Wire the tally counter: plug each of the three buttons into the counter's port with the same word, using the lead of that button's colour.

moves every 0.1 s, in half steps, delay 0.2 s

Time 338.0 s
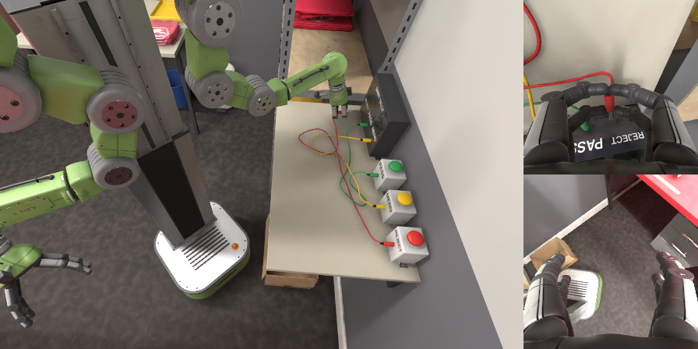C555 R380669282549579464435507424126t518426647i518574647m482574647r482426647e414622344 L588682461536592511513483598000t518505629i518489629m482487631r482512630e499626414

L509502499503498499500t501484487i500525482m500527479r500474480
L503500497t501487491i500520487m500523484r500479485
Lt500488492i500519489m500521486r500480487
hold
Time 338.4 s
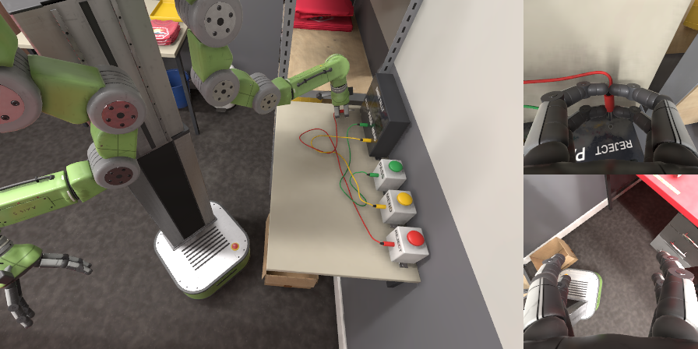C555 R380669281549579464435507424126t518426647i518574647m482574647r482426647e414622344 L591685464537592514508482598000t518505629i518489629m482487631r482512630e502625416

Li500519488
hold
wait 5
L509496499493502508500
L519492501484504517500
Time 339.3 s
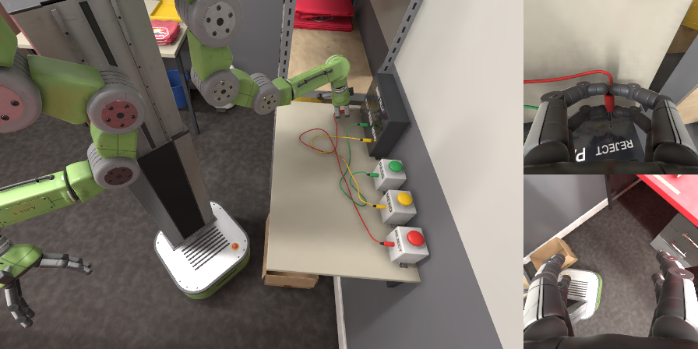C555 R380669281549579464435507424126t518426647i518574647m482574647r482426647e414622344 L591685464537592515508481598000t518505630i518489629m482487631r482512630e502626416

L525490502481506520500t500487490i500521486m500523484r500479485
L523492501484506519500t500485489i500523484m500525482r500476483
L523492501487504516500t500483487i500525482m500527479r500474480
L522492500488504513500t501483486i500526480m500529477r500473478
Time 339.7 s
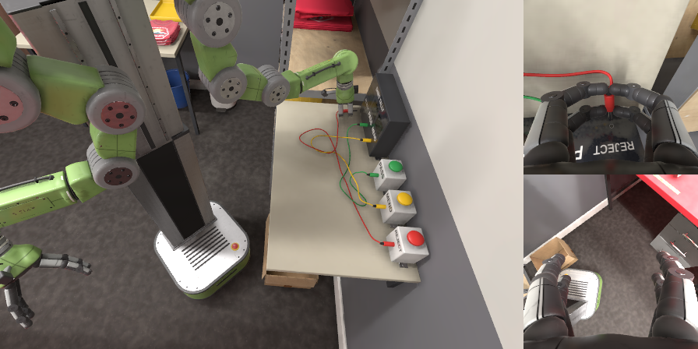C555 R380669281549579464435507424126t518426647i518574647m482574647r482426647e414622344 L594684464528596506511490599000t518505630i518489629m482487631r482512630e510620421

L520494499493502508500t501484488i500524483m500527480r500475481
L520494498t500486489i500522485m500525482r500477483
L523496496t499488491i500519488m500522485r500479486
L525496497r500480486
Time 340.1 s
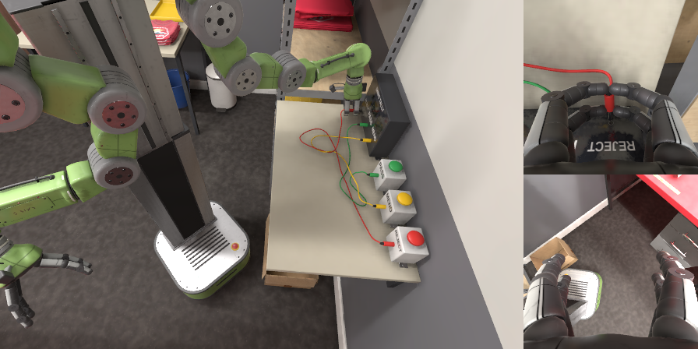C555 R380669282549579464435507424126t518426647i518574647m482574647r482426647e414622344 L598684464519598498514499599000t519505629i518489629m482487631r482511630e521612427

L525498497t500487490i500520487m500523484r500479485
L525496497t501485489i500523484m500525482r500476482
L519496497t501483487i500525482m500527479r500474480
Lt500483486i500526480m500529477r500473478
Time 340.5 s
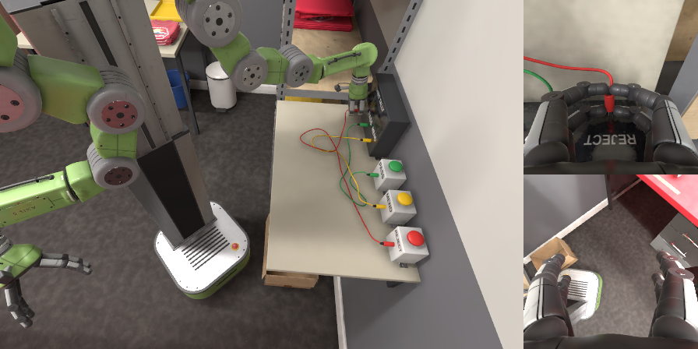C555 R380669281549579464435507424126t518426647i518574647m482574647r482426647e414622344 L604684464519598497514500599000t518505630i518489629m482487631r482512631e526609428

Lm500529478
hold
Lt500483487i500525481m500528478r500473479
L506496496500500500500t500489491i500519487m500522484r500479485
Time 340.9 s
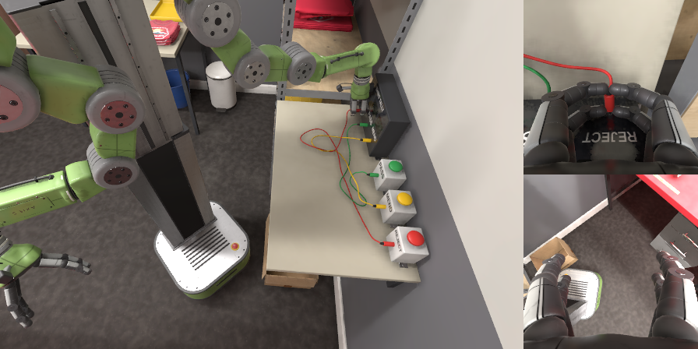C555 R379669282549579464435507424126t518426647i518574647m482574647r482426647e414622344 L605684464518598497514500599000t518505629i518489629m482487631r482511630e527608429

L503496497t500501498i500506497m500509495r500493495
Lt500510501i500496501m500498499r500503500
L499498497500498500500t501511501i500494502m500497500r500505500
L493498497501498503500t501510501i500493501m500495500r500505500
L481500499500498504500t500504500m500497500
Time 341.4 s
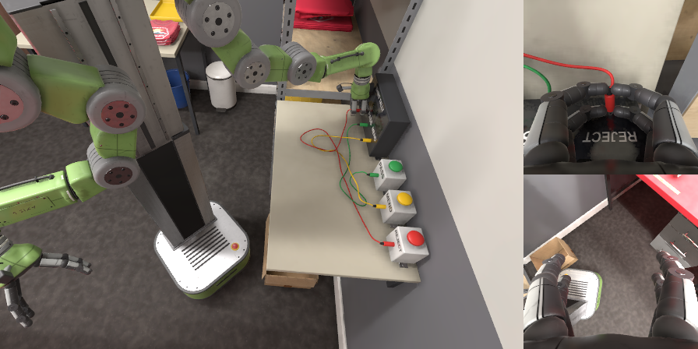C555 R380669282549579464435507425126t518426647i518574647m482574647r482426647e414622344 L605683464518598497514500599004t518509630i518489629m482488630r482512630e527608429

L472498499500496504500i500499500m500499500r500501500
L463498500501494507500t500498500
L463498500501494507500
L470500501500496506500t500496500i500502500m500502500r500498500
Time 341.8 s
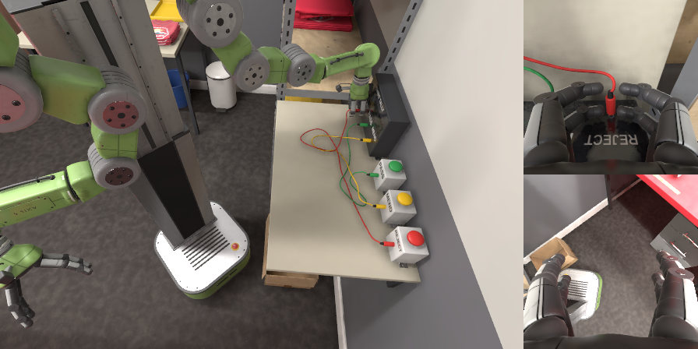C555 R380669281549579464435507425126t518426647i518574647m482574647r482426647e414622344 L603684463516599498512500599019t518517630i518483630m482484630r482517630e526609428

L478500500500496504500t500495500i500505500m500505500r500495500
L487500499
Lt500497500i500505500m500505500r500495500
Lt500500499i500503499m500503499r500497499
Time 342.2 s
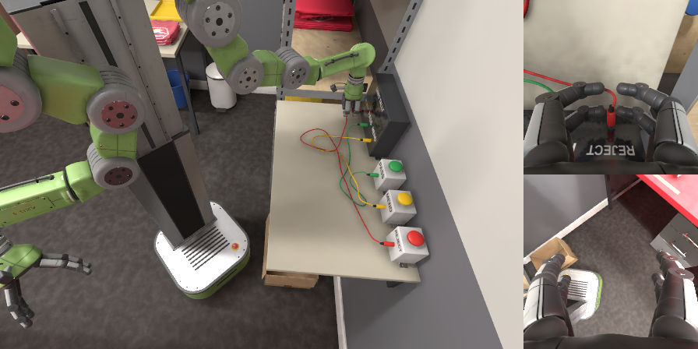C555 R380669281549579464435507424126t518426647i518574647m482574647r482426647e414622344 L596684464511599499508500600013t518514630i518485630m482485630r482515630e523611427

L504498500t500494496i500511494m500511494r500489494
L512498498t500501500i500502500m500501500r500498500
L516498498t500498499i500504498m500505498r500495498
L523496496500500500500t500499500i500502499m500506497r500493497
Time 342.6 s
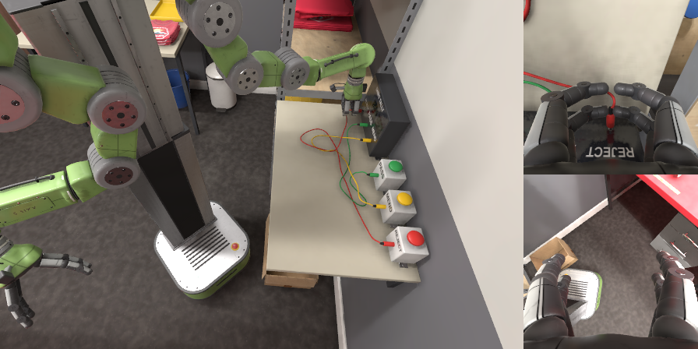C555 R380669281549579464435507424126t518426647i518574647m482574647r482426647e414622344 L596684464511599499508500600004t518510629i518491629m482491629r482510630e523611427

L528496496t500497499i500504498m500508497
L534496496t500497499i500505498m500509496r500492496
Lt500496498i500505498m500510495r500490495
L519496497i500506498m500511495r500489495
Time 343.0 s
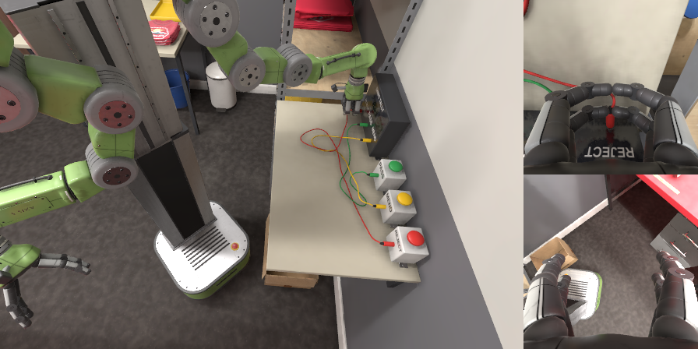C555 R379669282550579464435507424126t518426647i518574647m482574647r482426647e414622344 L598684464510599499508500600000t518508628i518495628m482491630r482510630e526609428

Lt500495498i500506497m500512494r500488494
Li500507497r500487494
L512496496t500494497i500508495m500514492r500486492
L505496498t500494497i500509495m500515492r500485492
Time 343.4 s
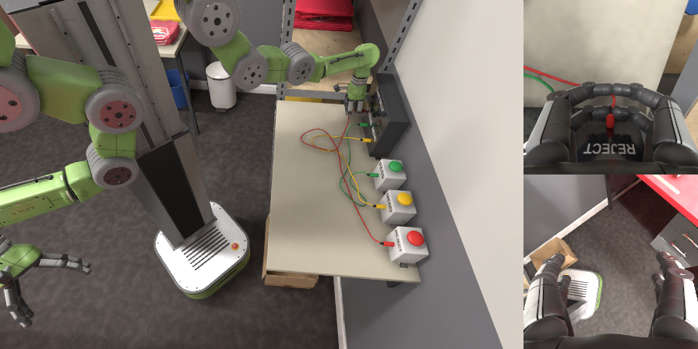C555 R379669281550579464435507424126t518426647i518574647m482574647r482426647e414622344 L599684464510599499508500600000t518508629i518496628m482491630r482510630e527608428

L494498498t500493496i500510494m500516491r500484491
L494498498t500493496i500511493m500516490r500483490
L494498498t500492495i500512492m500517489r500482489
L494498498t500492495i500513492m500518488r500481488
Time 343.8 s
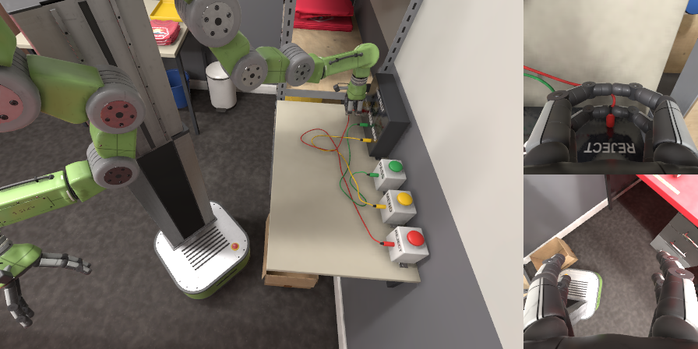C555 R379669282549579464435507425126t518426647i518574647m482574647r482426647e414622344 L599684464511599499508500600000t518507629i518496628m482491631r482510631e526609428

Lt500491495
Lt500491494i500514491m500519487r500480487
Lt500490494i500515490m500520486r500479486
hold
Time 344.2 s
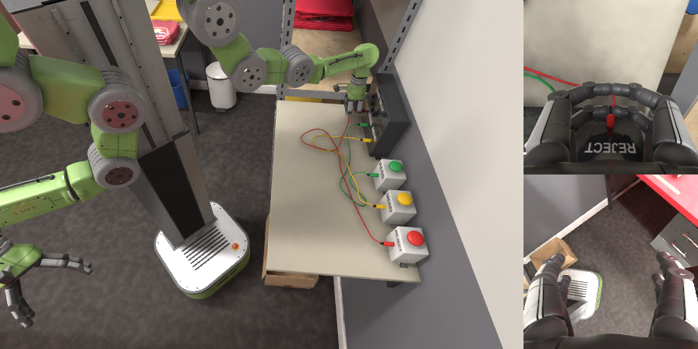C555 R380669281549579464435507425126t518426647i518574647m482574647r482426647e414622344 L599684463511599499508500600000t518506629i518496629m482492631r482510631e525609427

Lt500498498i500506495m500511492r500488492
L494494500t500513501i500488501m500493498r500506498
L487482499t500523502i500475502m500479500r500519499
L480466501501500498500t500522503i500474503m500476500r500522500
L471444501500500489500m500481501e459516490
L464426503497500481500i500492500m500492500r500508500e441522487
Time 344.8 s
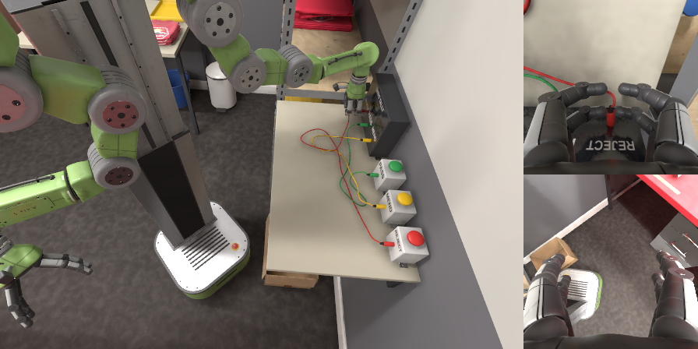C555 R380669281549579464435507424126t518426647i518574647m482574647r482426647e414622344 L598682463510599499508500600023t518521630i518482630m482482630r482518630e524609427

L458416502496500472500t500502500
L458418502498500469500
L466438504497500475500t500500499
L478458502498500484500
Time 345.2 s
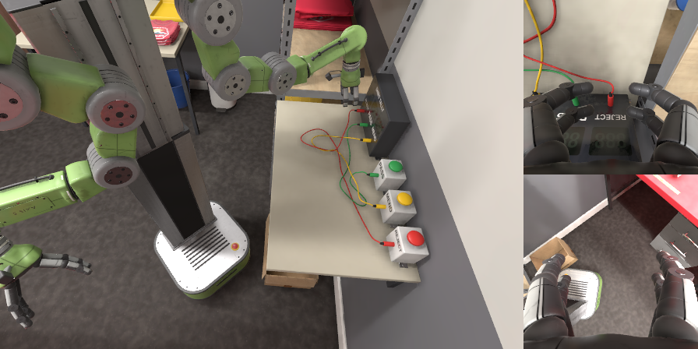C555 R380669281549579464435507425126t518426647i518574647m482574647r482426647e414621344 L591666464526597498508500600045t519531632i518470631m482469630r482531630e513613424

L490480503
L497492501
L500498500
hold
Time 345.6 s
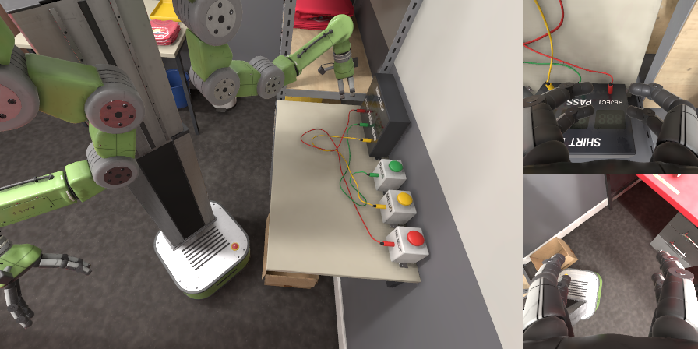C555 R379669281549579464435507425126t518426647i518574647m482574647r482426647e414621344 L587659464536593498507500600045t519531631i518469631m482469630r482531630e504615421

hold
hold
hold
hold
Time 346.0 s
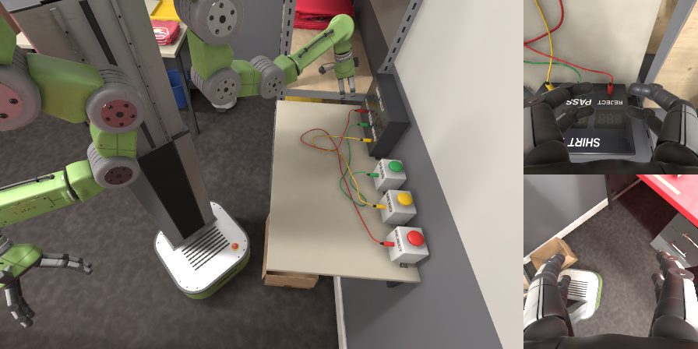C555 R380669282549579464435507424126t518426647i518574647m482574647r482426647e414621344 L588659464535594497507500600045t519531631i518469631m482469630r482531630e504615422

hold
hold
hold
hold
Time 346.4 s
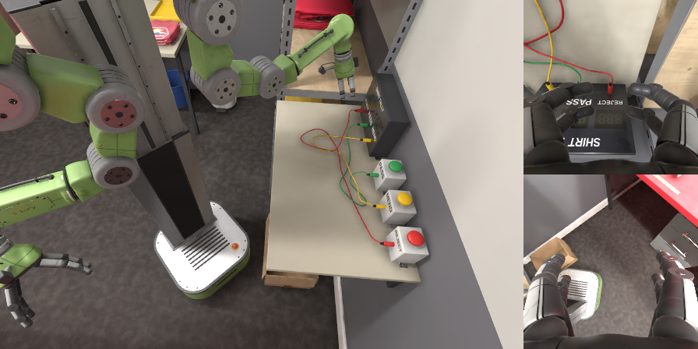C555 R380669281549579464435507424126t518426647i518574647m482574647r482426647e414621344 L588659464535594497507500600045t519531631i518469631m482469630r482531630e504615422

hold
hold
hold
hold
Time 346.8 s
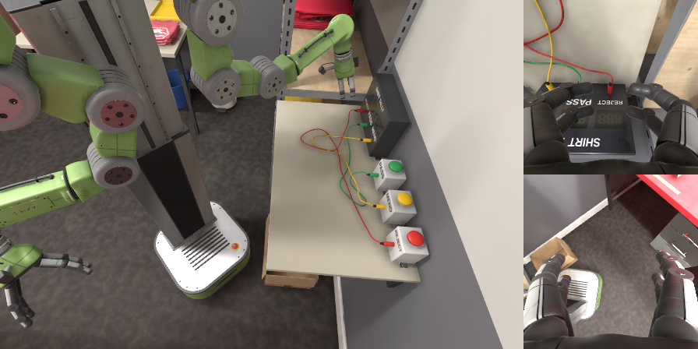C555 R380669281549579464435507424126t518426647i518574647m482574647r482426647e414621344 L588659464535594497507500600045t519531631i518469631m482469630r482531630e504615422

done
